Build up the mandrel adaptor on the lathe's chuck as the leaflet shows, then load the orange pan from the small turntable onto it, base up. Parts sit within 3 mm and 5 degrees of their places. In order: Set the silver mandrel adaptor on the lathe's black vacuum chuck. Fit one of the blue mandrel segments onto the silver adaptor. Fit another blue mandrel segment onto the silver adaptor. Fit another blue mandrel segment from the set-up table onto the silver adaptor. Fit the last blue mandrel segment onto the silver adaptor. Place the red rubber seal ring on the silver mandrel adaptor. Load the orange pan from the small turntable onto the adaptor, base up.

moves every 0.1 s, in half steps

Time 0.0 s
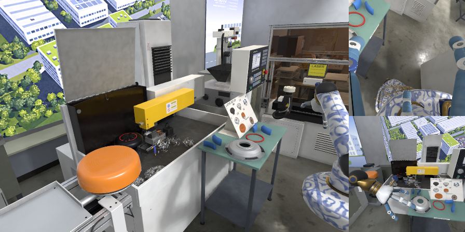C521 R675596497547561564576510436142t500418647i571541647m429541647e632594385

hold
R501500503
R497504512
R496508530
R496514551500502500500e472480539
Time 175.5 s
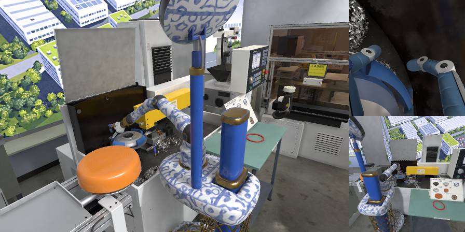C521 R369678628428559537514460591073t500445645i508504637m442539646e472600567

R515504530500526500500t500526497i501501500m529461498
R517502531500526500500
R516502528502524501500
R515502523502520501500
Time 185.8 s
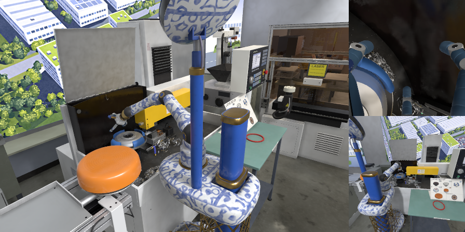C521 R375662634439559553534459585116t500433647i556533647m443533646e482594571

R506474494t500505500i490494500m510494500
R504486498t500506500i489494500m511494500
Rt500507500i489494500m511494500
Rt500508500i490494500m511494500
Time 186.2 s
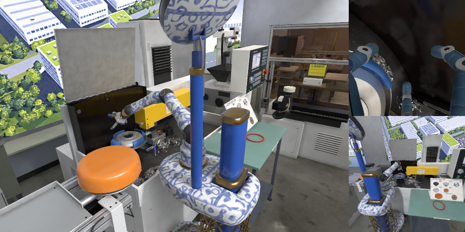C521 R376659633439559553534459585090t500441646i544525646m456525646e483591570

Rt500508500i490494496m511494496
Rt500509500i490494492m510494492
R500498496503498499500t500509500i489494488m511494487
R502492485505492496500t500510498i490494490m510494490e501480491
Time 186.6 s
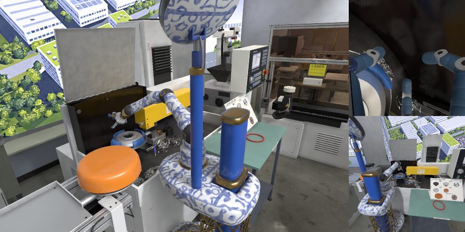C521 R376659632439559553533458585061t500453646i529517636m471517636e483591570

R508486470507486492500t500511493i491494494m509494495e501458479
R519480456510480487500t500512489i491495498m509495499e501438466
R537476450511476481500t500512489i495497500m505497500e505420452
R562474450510478478500t500510493i496498500m504498500e511408439
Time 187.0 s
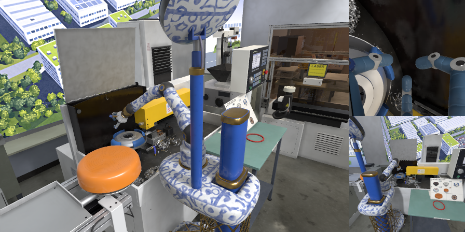C521 R382655623437562548515449585036t500469634i521512633m480512633e484579564

R587470451509480477500t500508497e519400425
R609466457506484478500t500506499e525400415
R627462461502490480500t500505500e531404404
R636460462500496484500t500496500i497498498m502499498e534414399
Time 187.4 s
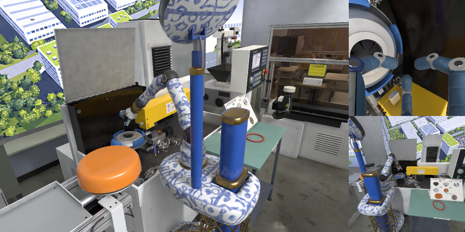C521 R405647615442568545499444583029t500476633i519511633m481511633e490559548

R633460463497502489500t500502500i500500499m500500499
R616464464494504494500i501500500m499500500
R594474467492504498500e529460431
R566484474494504499500e521476449
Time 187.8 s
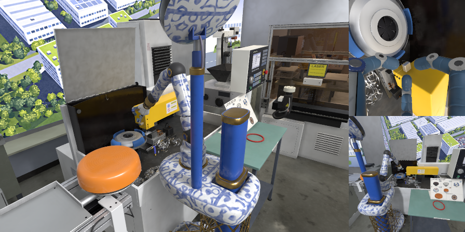C521 R427639608444571544499447585028t500478633i519511632m481511632e499546530

R537492485496502500500e512488472
hold
hold
hold
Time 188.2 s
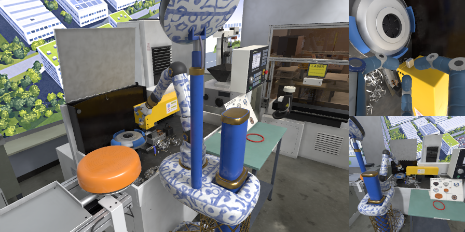C521 R430639607445571543500448585028t500478633i519511632m481511633e500544526

hold
hold
B495499500
B487498500
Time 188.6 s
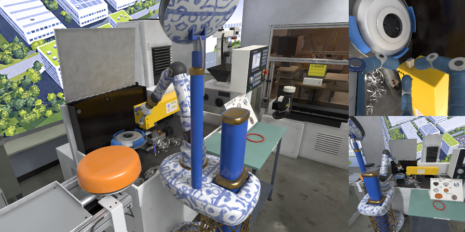C521 R431639606445572543499448586028t500478633i519511632m481511633e501544526

B478497500
B470496500
B461495500
B454495500
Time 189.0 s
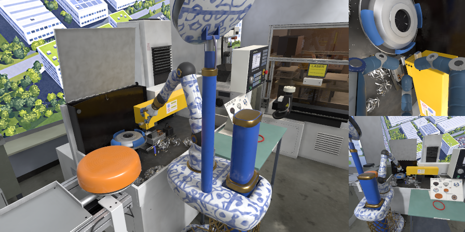C521 R443639599445572543500448586028t500478633i519511632m481511633e512544520

B447494500
B441493500
B436492500
B433491499
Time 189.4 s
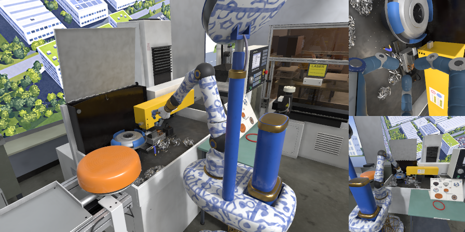C521 R465639585445571543500448585028t500478633i519511632m481511633e532544507

B431491499
B429491500
B429491500
B429491500
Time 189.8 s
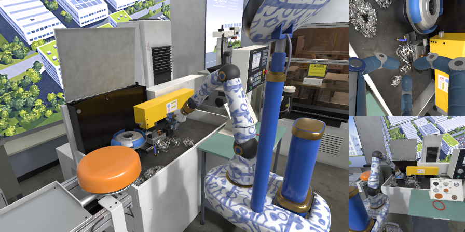C521 R491639569445571543500448585028t500478633i519511632m481511633e558544491

B431491500
B435492500
R500500500 B440492499
B444493499
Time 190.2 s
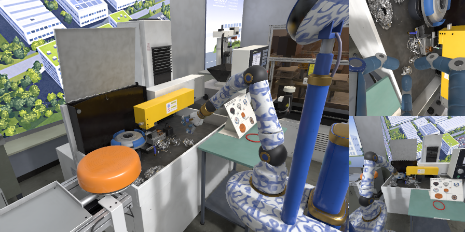C521 R515639555445571543500448585028t500478633i519511632m481511633e582544476

B451494500
B457495500
B465495500
B474496500
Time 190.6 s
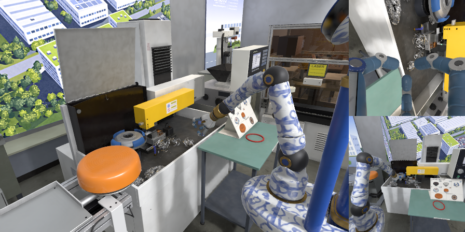C521 R529639545445571543500448585028t500478633i519511632m481511633e598544466

B482498500
B491499500
B497496500
B499488500
